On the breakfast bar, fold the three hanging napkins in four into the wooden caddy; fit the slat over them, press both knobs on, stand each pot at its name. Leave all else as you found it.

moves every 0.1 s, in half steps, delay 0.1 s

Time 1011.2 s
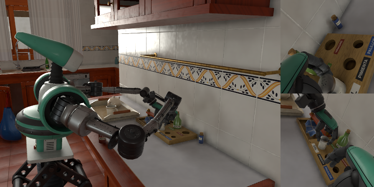C514 R528612543471594519533491594069t515505624i524589626m507589625r490541566l478539559e492592442 L534634597503600499402503517030t515476624i524432625m506431625r490457556l478458551e427584623

hold
L498500501
L498502501
L500504500
L499506498
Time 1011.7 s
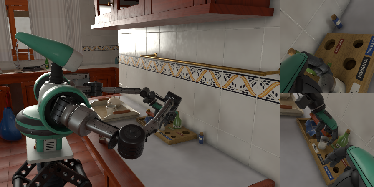C514 R528612543471594519533491594069t515505624i524589626m507589625r490541566l478539559e492592442 L534634597503600499402503517030t515476624i524432625m506431625r490457556l478458551e427584623

L499508498
L500508500t501475492
hold
L500502500
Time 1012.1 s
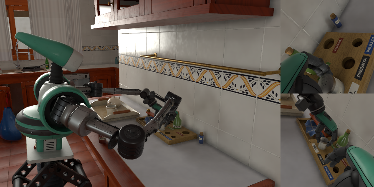C514 R528612543471594519533491594069t515505624i524589626m507589625r490541566l478539559e492592442 L534636597503600498402503517030t515476624i524432625m506431625r490457556l478458551e427585623

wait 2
L498504501t501487497i499507498m500506498
Lt501500500i500500501m500501500
Lt500501500i500499500m500499500
Lt500501500i500498500m500498500
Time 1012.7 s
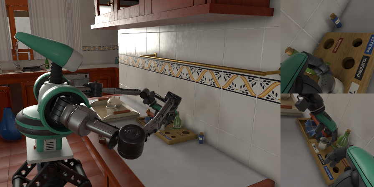C514 R528612543471594519533491594069t515505624i524589626m507589625r490541566l478539559e492592442 L534636597503600499402504517032t515478624i524431626m506431625r490457556l478458551e427585623

Lt500501500m500498500
L500500500t500502500i500497500m500498500
Lt500508500i500492500m500492500r500501502l500501501
Lt500509500i500490500m500490500r500502506l501502505
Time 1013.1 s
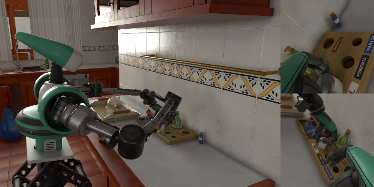C514 R528612543471594519533491594069t515505624i524589626m507589625r490541566l478539559e492592442 L534636597503600499402503517037t515480624i524428626m506428625r490457556l478458551e427585623

Lr500501505l500501504
Lt500503500r500501503l500501503
Lr500500502l500500502
hold
Lr500500502l500500502
Lr500500502
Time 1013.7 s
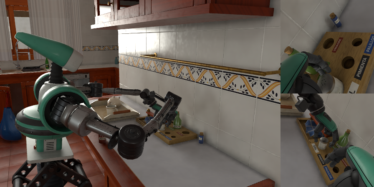C514 R528612543471594519533491594069t515505624i524589626m507589625r490541566l478539559e492592442 L534636597503600499402503517054t515488624i524419625m506418625r490459563l478460557e427585623

Ll500500502
Lr500500502
Ll501500501
L500496500r500501501
L500490500r500501501l501501501
L500478500
L498464501
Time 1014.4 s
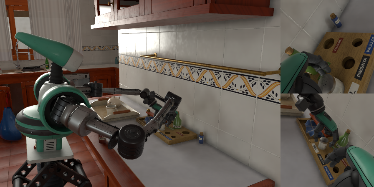C514 R528612543471594519533491594069t515505624i524589626m507589625r490541566l478539559e492592442 L534635597503600499402503517054t515488624i524419625m506418625r490460566l479461559e427585623

L498454501
L498452501
R497498499 L494452502
R494498500498498501500 L486452509
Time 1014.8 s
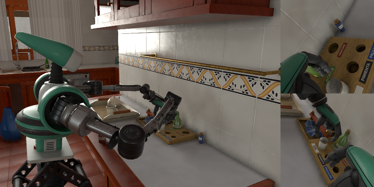C514 R528612543471594519533491594069t515505624i524589626m507589625r490541566l478539559e492592442 L534627597503600499402503517054t515488624i524419625m506418625r490460566l479461560e427582624

R485498499498494501500 L470450522499500498500e470474528
R473496502498492501500 L446448539500500496500e446476544
R464494501498490501500 L425450551
R458494503498488501500 L413454558500500496500
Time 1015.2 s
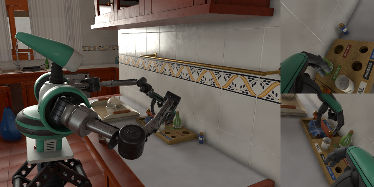C514 R526612543470594517530492595069t515505624i524589626m507589625r490541566l478539559e492592442 L528617602505600499402505517054t515488624i524419625m506418625r490460566l479461560e421577629

R456496503498486501500 L410468557
R457494505498486501500 L415480553
R458494507500486500500 L419488547
R459496509500486500500 L421492545
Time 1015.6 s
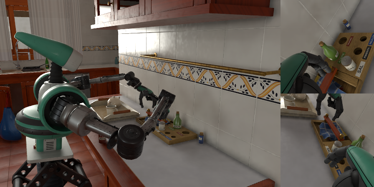C514 R517611543468594513521493598069t515505624i524589626m507589625r490541566l478539559e492592442 L510609613508600499402508517054t515488624i524419625m506418625r490460566l479461560e403576639

R455494510498486501500 L420494543
R450494514498486501500 L415496542501502502500e415490512
R447494518498486501500 L413494541e411486508
R448494520498484501500 L412494539
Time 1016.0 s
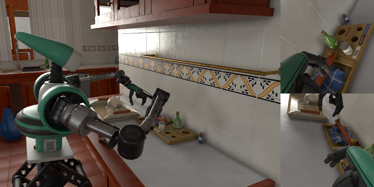C514 R507610546467594509511494599069t515505624i524589626m507589625r490541566l478539559e492593443 L493608622507600499402507517054t515488624i524419625m506418625r490460566l479461560e385575643

R448494521498484501500 L412498539499500503500
R446494522498484501500 L412498539
R446496522498484501500 L411498537
R446496522498484501500 L411498535501500504500
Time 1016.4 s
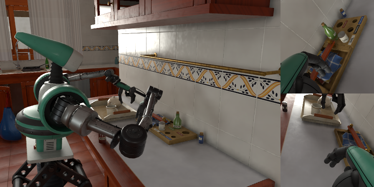C514 R496609550466594504500496600069t515505624i524589626m507589625r490541566l478539559e494594447 L475607630507600499402507517054t515488624i524419625m506418625r490460566l479461560e366573642

R449496523500484500500 L412500533
R451498523500484500500 L412500533
R451500523500484500500e507498530 L409500532
R449500523500484500500 L405502531
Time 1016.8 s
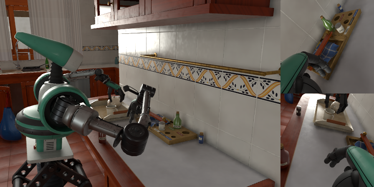C514 R485608554466594499488496599069t515505624i524589626m507589625r490541566l478539559e495595453 L457607637506600500402506517054t515488624i524419625m506418625r490460566l479461560e348570636

R448500526500482500500 L399506531499500503500e421494448
R448502528498480501500 L393510529e425498442
R449504530498480501500 L393512529499502503500
R451504529500480500500 L393514527
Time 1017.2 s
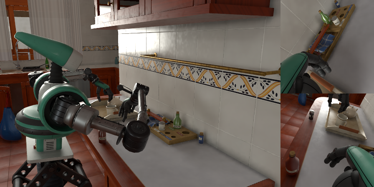C514 R475609560466594494475497597069t515505624i524589626m507589625r490541566l478539559e496595461 L436608643506600499402506517054t515488624i524419625m506418625r490460566l479461560e331568625

R452506526500482500500 L398516525
R454506526500484500500 L404518523501500504500
R455508523500486500500 L414520521
R458508520502488499500 L428520518
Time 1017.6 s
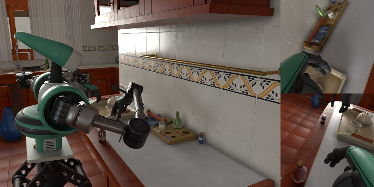C514 R464610565468594489462498593069t515505624i524589626m507589625r490541566l478539559e497596471 L414611648505600500402505518054t515488624i524419625m506418625r490460566l479461560e319568612

R463510516502492499500 L444522516
R468514512 L461526515
R474520510 L473532512
R475530507 L480540510
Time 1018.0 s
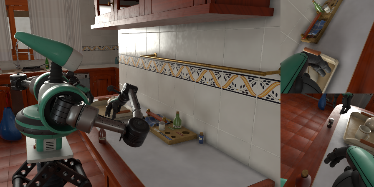C514 R457612569469594487457498590069t515505624i524589626m507589625r490541566l478539559e496598476 L402616652504600500402504518054t515488624i524419625m506418625r490460566l479461560e314568605

R478532504 L485538506
R487524500 L493528503
R496512500 L496514501
R498506501
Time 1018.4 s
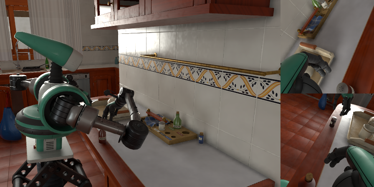C514 R452618570469594488457497590069t515505624i524589626m507589625r490541566l478539559e495600477 L399624653504600499402504518054t515488624i524419625m506418625r490460566l479461560e314569604

L500500500
hold
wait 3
L502498499
hold
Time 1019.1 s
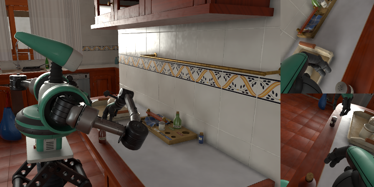C514 R452619570469594488457497590069t515505624i524589626m507589625r490541566l478539559e494601477 L399625653503600500402503518054t515488624i524419625m506418625r490460566l479461560e314569605

hold
hold
R499504496 L499504498
R498510494 L499510496
R494522489 L496518495
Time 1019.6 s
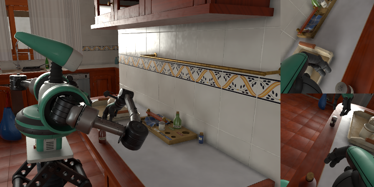C514 R452620570469594488457497590069t515505624i524589626m507589625r490541566l478539559e494601476 L399625653503600500402503518054t515488624i524419625m506418625r490460566l479461560e314569605

R491530486 L495524493498498501500
R487536488 L496528495
R488536492 L499528498500500500500
R487536494 L500528500
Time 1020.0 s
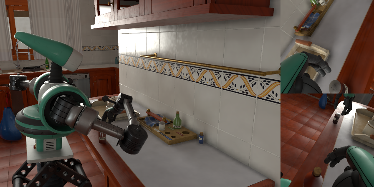C514 R450626567469594488457497590069t515505624i524589626m507589625r490541566l478539559e493604473 L398630652503600499401503517054t515488624i524419625m506418625r490460566l479461560e313569604

R487538494 L500528500
R487538494e496512489 L500528500
R487536494e497510491 L500526500
R492526496 L500518500
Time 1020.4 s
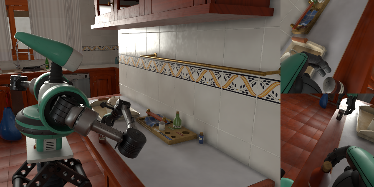C514 R447634566469594488457497590069t515505624i524589626m507589625r490541566l478539559e492607471 L398636652503600499402503517054t515488624i524419625m506418625r490460566l479461560e314570605

R495516498 L500510500
R497508499 L500506500
L500502500
hold
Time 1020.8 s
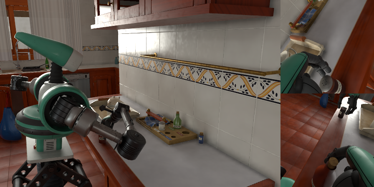C514 R446637566469594488457497590069t515505624i524589626m507589625r490541566l478539559e491608470 L398639652503600499402503517054t515488624i524419625m506418625r490460566l479461560e314570605

hold
Rt500505500i500496500m500495500 Lt500495500i500505500m500505500
hold
Rt500505500i500496500m500495500 Lt500495500i500505500m500505500
Rt500505500i500495500m500495500 Lt500496500i500505500m500505500
Ri500495500m500495500 Lt500496500i500505500m500505500
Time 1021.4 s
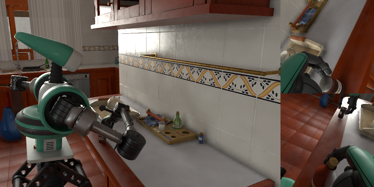C514 R446637566469594488457497590060t515509624i524585626m507584625r490541566l478539559e491608470 L398639652503600499402503517045t515483624i524424625m506423625r490460566l479461560e314570605

Rt500504500i500495500m500495500 Lt500496500i500505500m500505500
Rt500504500i500495500m500495500 Lt500496500i500505500m500505500
Rt500504500i500495500m500495500 Lt500496500i500505500m500505500
Rt500504500i500495500m500495500 Lt500496500i500505500m500505500
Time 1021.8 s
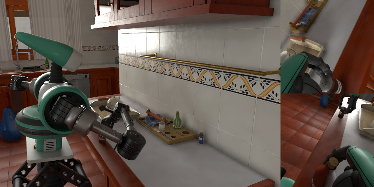C514 R446637566469594488457497590049t515514624i524579626m507578625r490541566l478539559e491608470 L398639652503600499402503517035t515479624i524430626m506429625r490460566l479461560e314570605

Rt500504500i500495500m500495500 Lt500495500i500506500m500505500
Rt500504500i500494500m500495500 Lt500495500i500506500m500505500
Rt500504500i500494500m500494500 Lt500500499i500501500m500503500
Rt500505499i499498499m500498499 Lt501491498i499504498m500503498r500500499l500500499
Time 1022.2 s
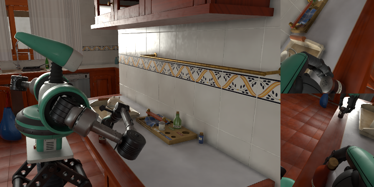C514 R446637566469594488457497590040t515518624i524573626m507573626r490541566l478539559e491608470 L398639652503600499402503517027t515476625i524435626m506434626r490460566l479461560e314570605

Rt501513498i499495499m499495498r500500497l501500498 Lt502482495i499508497m500506497r500500497l500500498
Rt501522495i499492497m499492496 Lt502476494i498511497m500509496l501500497
Rt501522495i499490498m499491497r500500497l501501497 Lr500500497
Rt501522495i499488498m500489497r500500497 Li498512497r500500497l501499497
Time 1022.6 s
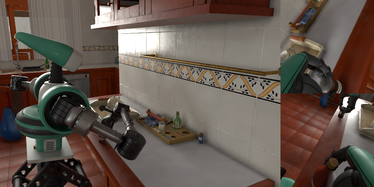C514 R446637566469594488457497590037t515519624i524572625m506572625r490541564l479539558e491608470 L398639652503600499402503517024t515474624i524435625m506435625r490460564l479461558e314570605

Rl501500498 Li498512496m499510496r500500497
Rr500500497l500500498 Lr500500497l500500498
Rt502522495l500500498 Lr500500497l500500498
Rr500501497l500500498
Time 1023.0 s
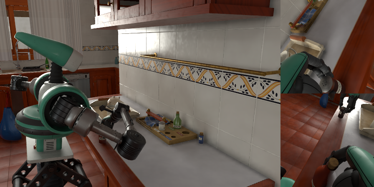C514 R446637566469594488457497590036t515520624i524572626m506571625r490540561l479540555e491608470 L398639652503600499402503517024t515474624i524435626m506435625r491460561l479461555e314570605

Lr499499497l500499498
Ri498489497r500501497l500501498
R500496500 L500496500
R500490500 L500490500r500499499l500499499
R500480500r500501499l500501499 L499478498
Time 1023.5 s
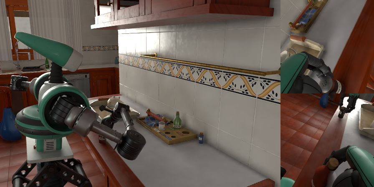C514 R446637566469594488457497590036t515520624i524572625m506571625r490541557l478541552e491608470 L398638652503600499402503517024t515474624i524435625m505435625r490460557l479460552e314570605

R502470499 L499466498
R503462501 L499456498r500498499l500499499
R503462503 L500452500
R509464501 L504452499
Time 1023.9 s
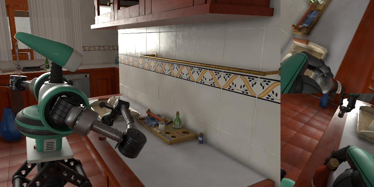C514 R447632566469594488457497590036t515519624i524572625m506571625r490542556l478542551e492607471 L398632652503600499402503517024t515474624i524435625m505435625r490458556l478459551e314569604

R520466497500504500500 L509450495e499502498
R538466488500512500500 L521444488
R561466475500520500500 L538438482
R583468465500528500500 L554438473499500498500
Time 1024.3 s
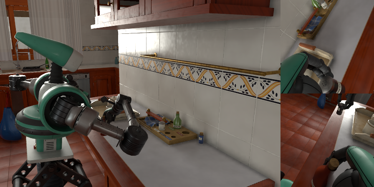C514 R451625565468594489460497592036t515519624i524572625m506571625r490542556l478542551e494604470 L400622651503600499402503517024t515474624i524435625m505435625r490457556l478458551e313569604

R598472459501534502500 L565442467
R603476462498536501500 L567452469
R598480466498536501500e496472437 L566464471499502498500
R588484472498534501500 L561478475
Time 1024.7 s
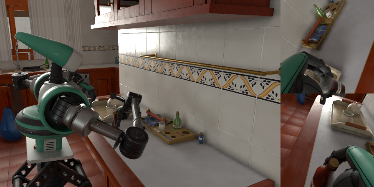C514 R470619558466594497482497598036t515519624i524572625m506571625r490542556l478542551e494599456 L413610645504600499402504517024t515474624i524435625m505435625r490457556l478458551e317567609

R580486474500532500500 L556486479500500496500
R574490477499532498500 L554492480
R574490477499532498500 L554494480
R574492475500532500500 L554494480499500498500
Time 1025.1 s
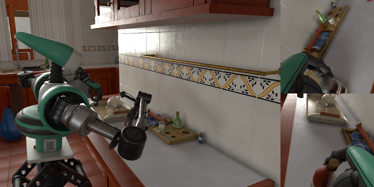C514 R487616553466594505506497600036t515519624i524572625m506571625r490542556l478542551e492595446 L425606641506600499402506518024t515474624i524435625m505435625r490457556l478458551e322566617

R574492477500534500500 L555494482
R573492479500534500500 L554494484
R570492481500534500500 L554496484499500498500
R567494484499534498500 L554496484
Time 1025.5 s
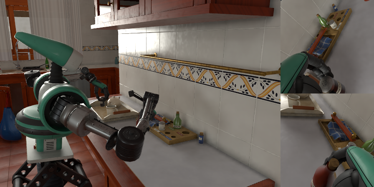C514 R503614548468594513530497595036t515519624i524572625m506571625r490542556l478542551e491593440 L437605637506600499402506518024t515474624i524435625m505435625r490457556l478458551e330566625

R566494488499534498500 L554496484501500497500
R562496494500532500500 L554496484
R559496499500532500500 L556496485499500496500
R554496508499532498500 L556498485
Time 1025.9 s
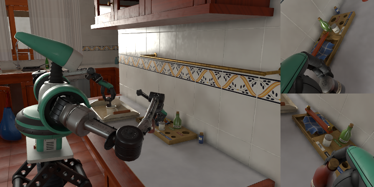C514 R517614546472594520552498585036t515519624i524572625m506571625r490542556l478542551e490591438 L448605634507600499402507518024t515474624i524435625m505435625r490457556l478458551e339568632

R552496515499532498500e510494515 L555500486
R549498518499532498500e512494521 L555500486501498497500
R546498521499532498500 L555500486
R544498522502534499500 L556502485501500497500
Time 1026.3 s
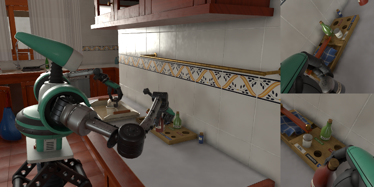C514 R528613549477594526571498571036t515519624i524572625m506571625r490542556l478542551e492590442 L460605631508600498402508518024t515474624i524435625m505435625r490457556l478458551e350570637

R544498522502534499500 L558504485500500496500
R546500521499534498500 L559506487
R545498524499534498500 L557506487499500496500
R545498524499536498500 L557506487
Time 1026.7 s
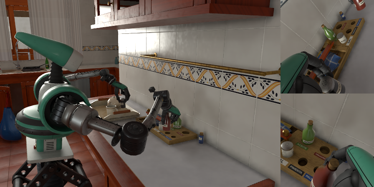C514 R538613553484594531586498552036t515519624i524572625m506571625r490542556l478542551e495591448 L473606628510599498402510517024t515474624i524435625m505436625r490457556l478458551e362573641

R543498523499536498500 L558506489e552506508
R543498523499534498500 L558508489501500497500
R544498522501532497500 L555506488500500496500
R544498522500532500500 L553508489
